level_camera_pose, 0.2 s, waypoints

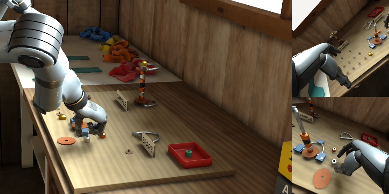R -135 571 1343, -18 94 29, 94 8 32, 17, tips 16 23 123, 26 69 125, 6 44 75, -13 40 67. L -341 389 1656, -1 100 0, -97 -1 -23, 96, tips 17 13 122, 29 -106 123, 6 -107 125, -18 -107 121. Base. Camera 630, 2 32 95, 100 -7 0
R466643586482594529594508532017t500500500i500500500m500500500r500500500 L415597664499600500403499477096t500500500i500500500m500500500r500500500 B500500500

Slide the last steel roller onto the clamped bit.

R466645588482594529594508532010t500504500i499495500
